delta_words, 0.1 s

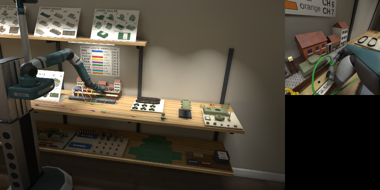R -397 764 2106, -12 77 63, 96 -7 27, 2, tips 18 34 106, 18 57 108, 7 45 64. Base. Camera 822, 1 35 94, 100 -4 0

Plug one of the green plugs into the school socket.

R down 4 near 1 tipaway 0 close 2t500503499i501496498m500500500 B500500500
